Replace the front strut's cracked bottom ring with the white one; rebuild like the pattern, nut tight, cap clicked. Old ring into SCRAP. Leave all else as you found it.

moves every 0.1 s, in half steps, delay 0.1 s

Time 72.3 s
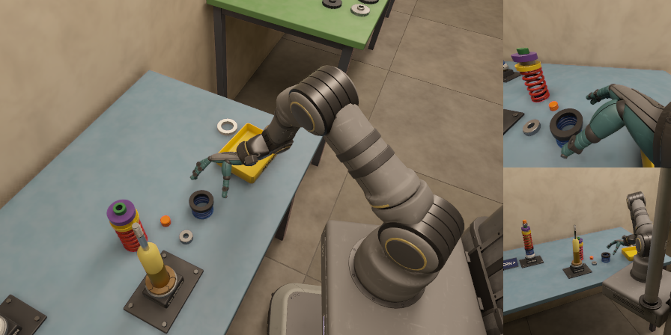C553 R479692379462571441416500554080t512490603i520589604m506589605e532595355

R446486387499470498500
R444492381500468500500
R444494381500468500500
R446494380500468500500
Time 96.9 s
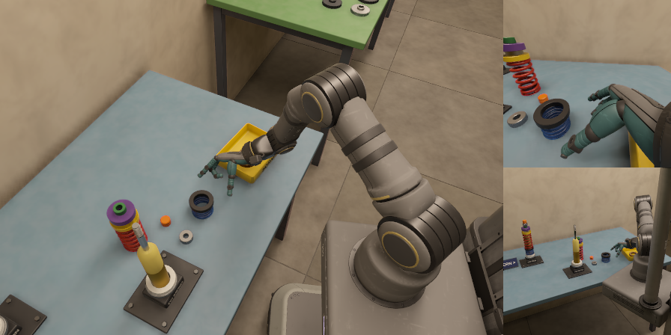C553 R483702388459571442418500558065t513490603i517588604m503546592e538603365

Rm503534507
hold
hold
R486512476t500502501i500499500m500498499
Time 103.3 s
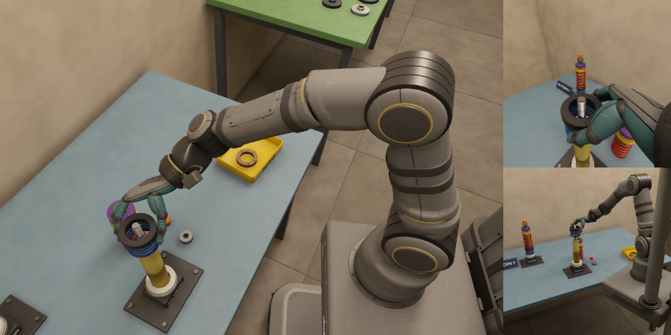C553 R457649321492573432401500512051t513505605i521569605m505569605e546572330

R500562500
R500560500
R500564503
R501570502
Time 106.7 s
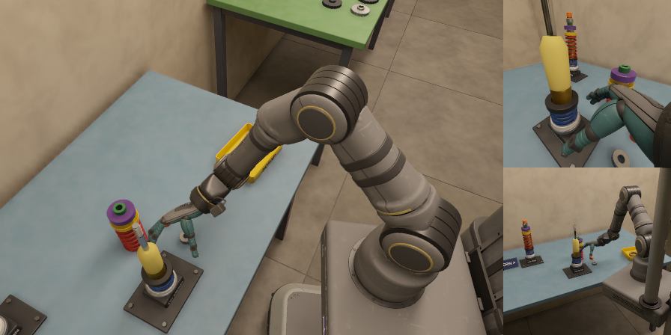C553 R469687334489573432401499516080t513490604i520588604m506589605e533586345

R491500586487526503500
R453500588488528504500
R428500587488526504500
R421500588488526504500
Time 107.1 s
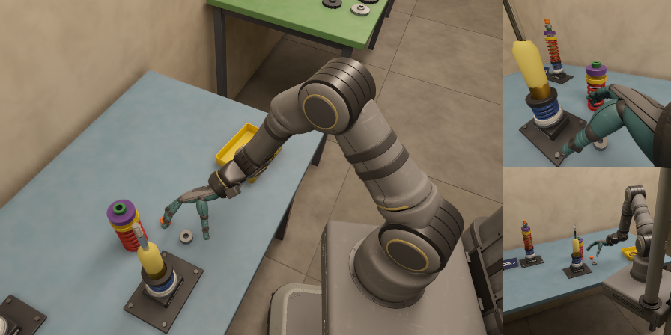C553 R467687349476567430405499531080t513490604i520588604m506589605e533591351

R420500589488526504500
R422500585488528504500
R431504567488530504500
R443508547488528504500
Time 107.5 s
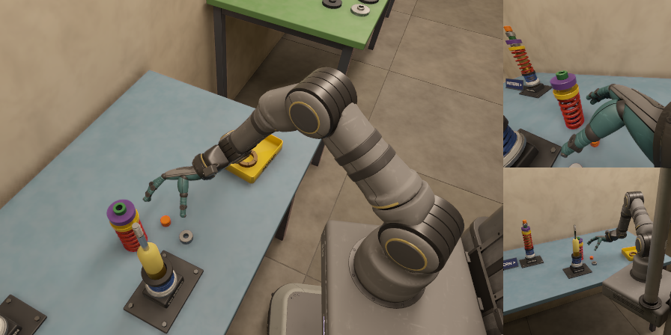C553 R453687364463561430411500546080t513490604i520588604m506589605e529600355

R466508524492520503500
hold
hold
hold
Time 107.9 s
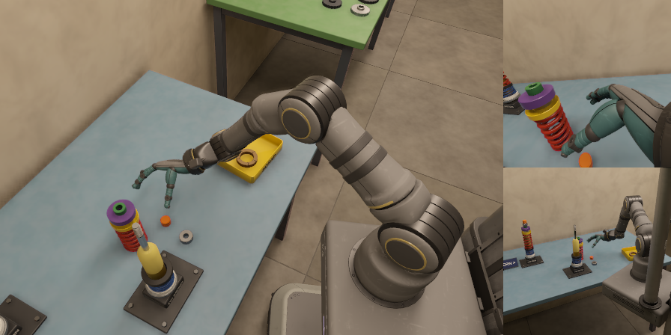C553 R447688369455557431417500555080t513490604i520588604m506589605e528602356

R475506469t500502501i500494501m500498500
R452510439t500504501i500492501m500496500
R438514419t500505501i500493501m500496500
R443512425i500495500m500496500
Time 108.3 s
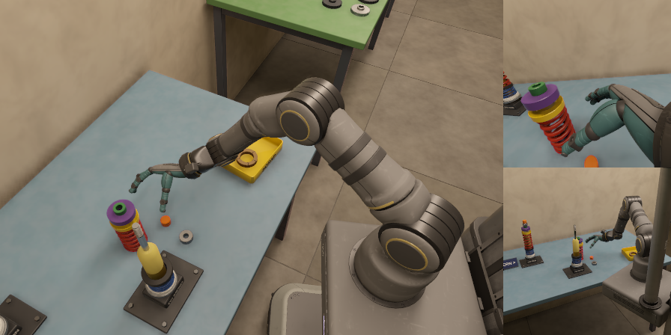C553 R442689363455557431417500555078t513493604i520582605m505586605e525604354

R460510443t500504500i500495500m500496500
R475506461i500496500m500495500
R488502481t500502499i500496500m500495500
R495500494t500502499i500495500m500495500
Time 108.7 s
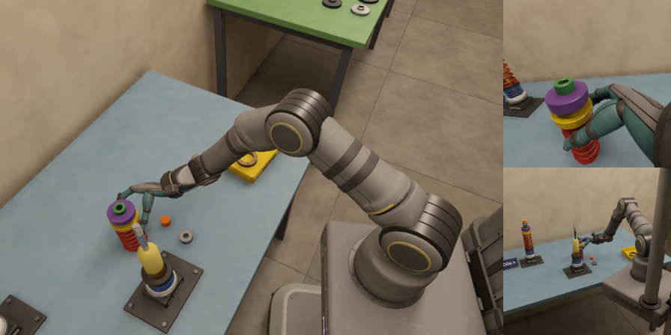C553 R435691353455557432417500555068t513498605i520576605m505581605e523605351

Rt500504500m500495500
Rt500505500i500496500m500495500
Rt500505500i500495500m500495500
Rt499500500i500499500m500495500
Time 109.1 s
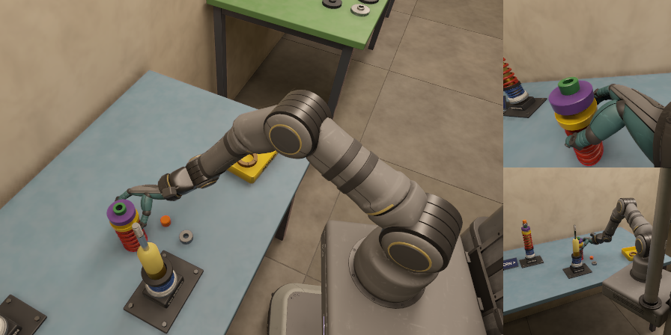C553 R434691352455557432417500555059t513501604i520572605m505575605e522605351

Rt500499500i500501500m500495500
Rm500495500
Rm500498500
Rt500518500i499492500m500492499
Rt502536495i499483498m500484496
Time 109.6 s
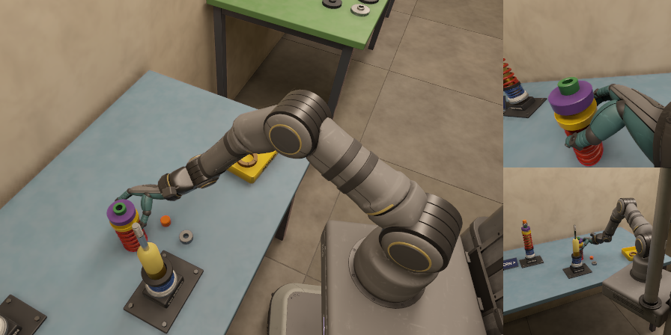C553 R434691352455557432417500555057t513501604i520572605m505570606e522605351

Rt503548488i498477496m499478493
Rm499478493
Rt503547486i498476495m499476492
hold
R498494501
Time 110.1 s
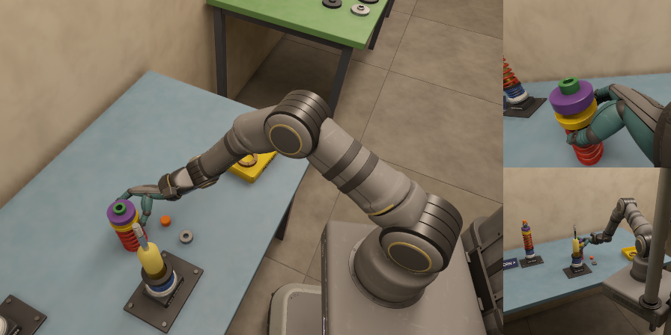C553 R435691352455557432417500555052t513505605i519570605m505569605e522605351

R498470501
R500440500
R500400500
R501374502500498500500
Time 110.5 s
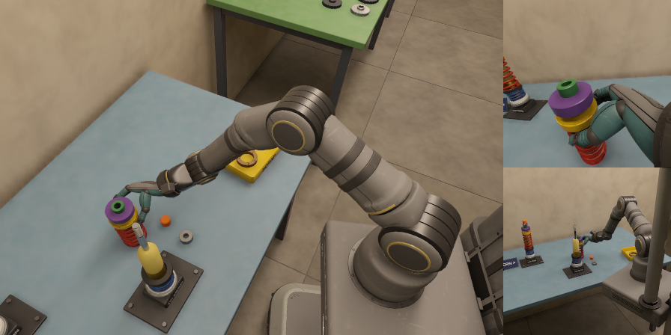C553 R434683352455558432417500555052t509505604i519570605m505570605e525599349

R501360502500496500500t509546486
R501360504500496500500
R501362502
R501362502498496501500
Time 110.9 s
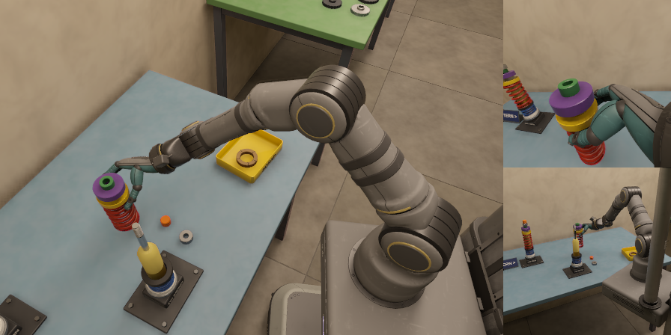C553 R434659353456558431416500554052t511505605i519570605m505570605e532586343

R500362500
R500362500498496501500
R501362502500496500500
R503364500500496500500
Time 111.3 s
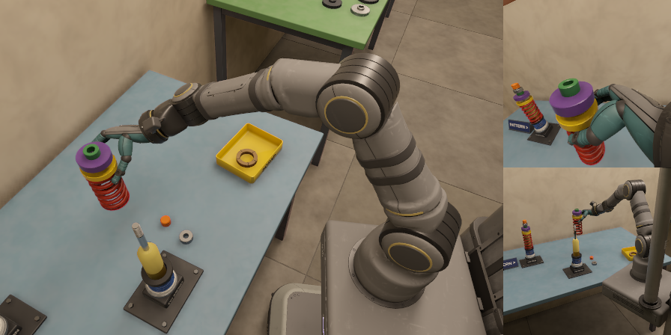C553 R434636352458557430414500552052t511505605i519570605m505570605e539578338

R508366491500492500500
R517370479498488501500
R532384457498480501500
R547402437498474501500
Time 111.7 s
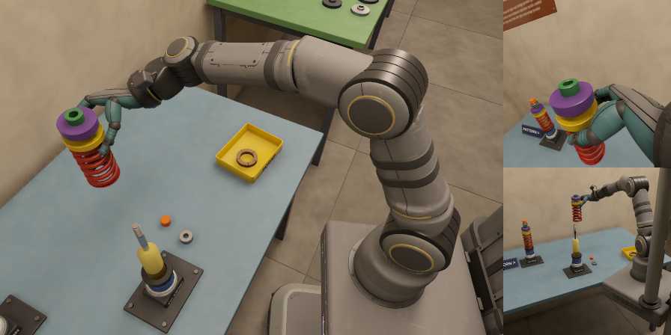C553 R437613349462557427411500546052t511505605i519570605m505570605e545573333

R561430416500468500500
R570454404500464500500
R574474401498462501500
R570486404498462501500
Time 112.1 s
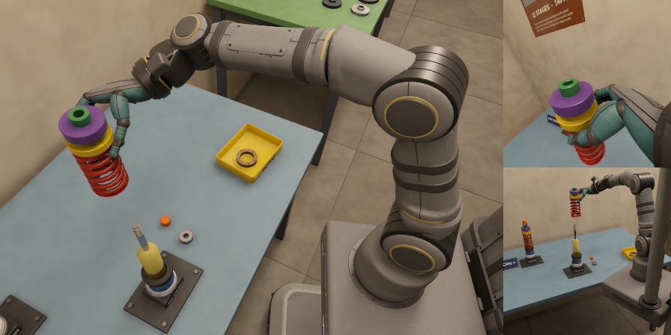C553 R449604333478557421404500527052t511505605i519570605m505570605e553569328

R556512423497470500500
R538538447499478498500
R520560474
R508564491500494500500
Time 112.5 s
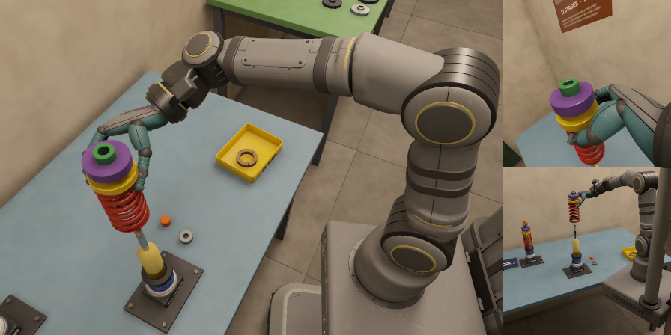C553 R457609321490557418401500512052t512505605i519570605m505570605e557567325

R503564500
R501564504
R500564503
R501562502
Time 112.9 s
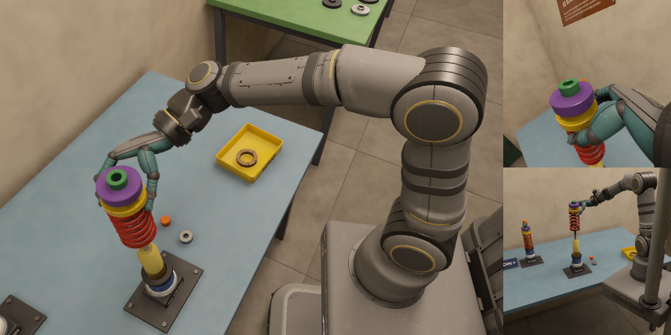C553 R457621321490557418401500511052t512505605i519570605m505570605e554568327

R501560502
R501556502t508546486
R501538502
hold
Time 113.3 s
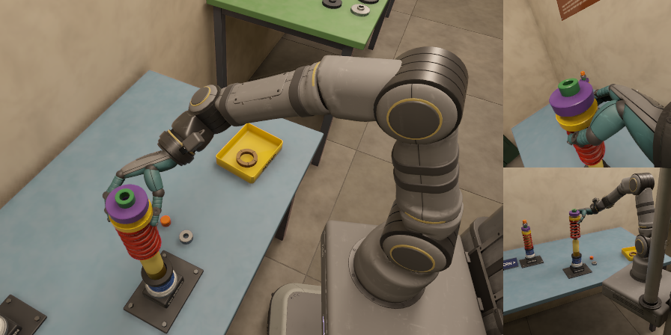C553 R457632321491557418401500511052t513505605i519570605m504569605e550570329

R501500502
hold
hold
R498506504499500498500t504546486
R497518505496500498500
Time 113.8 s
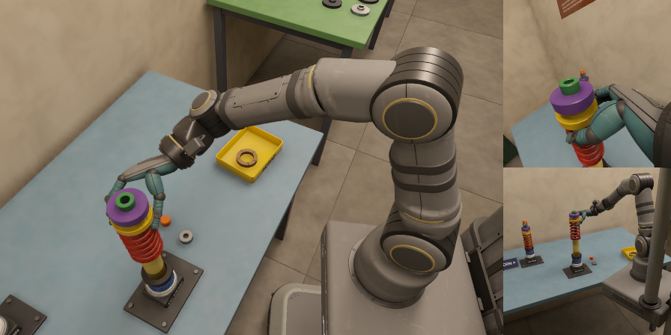C553 R457632321490557418401500511052t514505605i519570605m504569605e550570329

R497526505
R497526502
R500522500
R501518502
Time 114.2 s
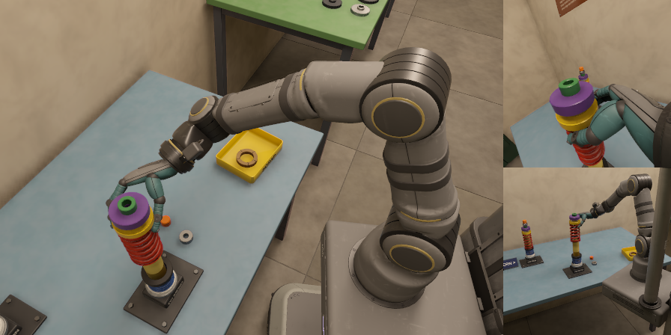C553 R457637321491556417401501512052t513505605i519570605m504570605e547572331

R501514502
R501510502
hold
hold
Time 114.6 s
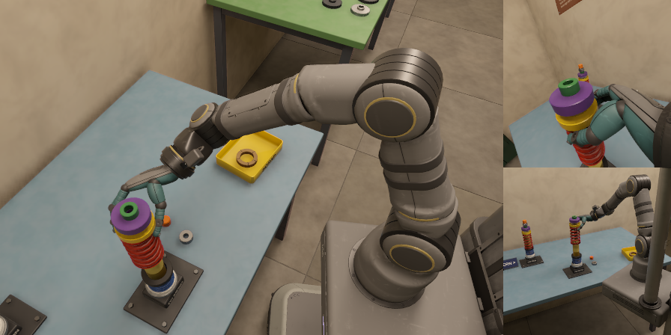C553 R457640321491556417401501512052t513505605i519570605m504570605e546572332

hold
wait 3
R502494503
hold
hold
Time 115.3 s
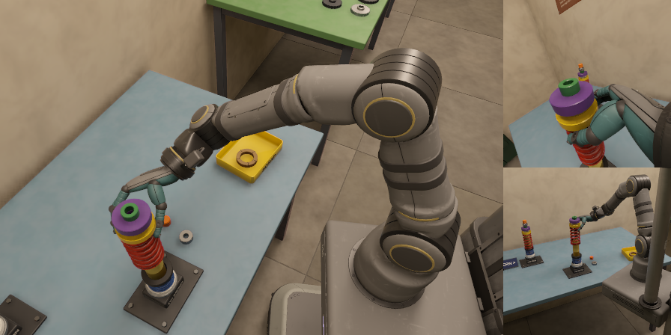C553 R457640321491556417401501512052t513505605i519570605m504570605e546572332

R501496502
hold
hold
R501504502
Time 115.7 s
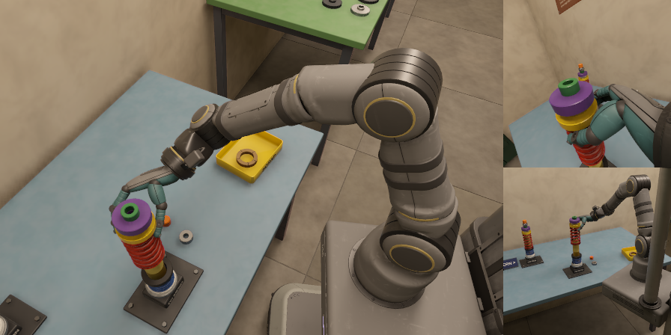C553 R457640321491556417401501512052t513505605i519570605m504570605e546572332

R501512502
R501520502
R501520502
R501520502t504546486
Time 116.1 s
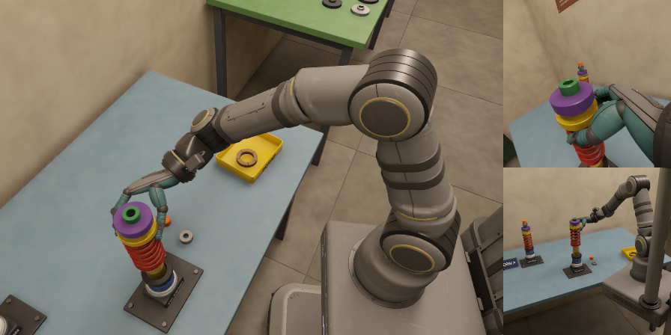C553 R457644321491556417401501512052t513505605i519570605m504570605e545573333

R501520502
R501520502
R501522502
R501522502
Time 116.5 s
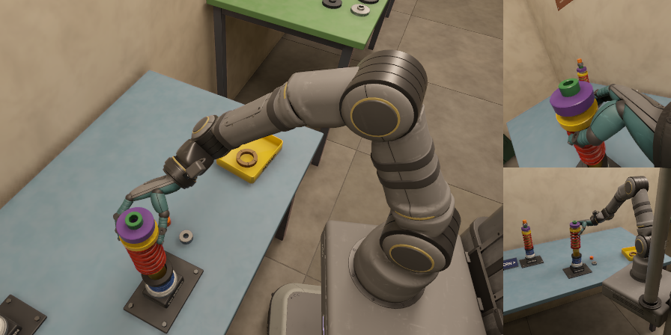C553 R457648321491556417401501511052t511505604i519570605m504570605e543575334

R501524502
R500524503
R502526503
R501528502
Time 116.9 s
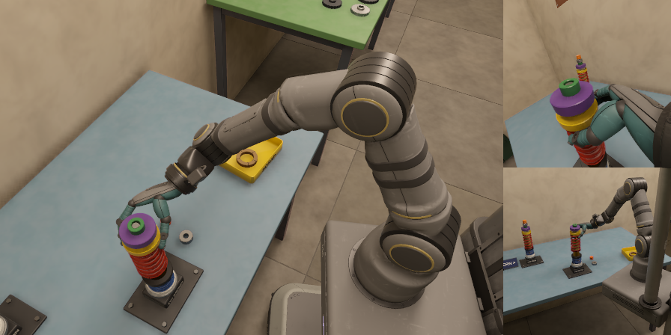C553 R457653321491556417401501511052t511505604i519570605m504570605e540577335

R501530502
R500530503
R500528503
R501518502
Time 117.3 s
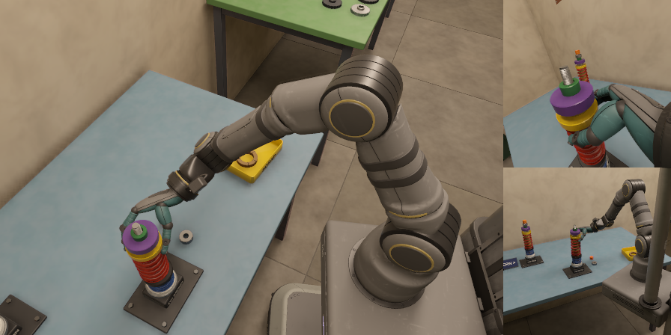C553 R457659321491556417401501511052t511505604i519570605m504570605e537579337

R501508502
hold
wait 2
R503504500t502525497i500488498m500487497
R504504499t499500500i499500500m500499500
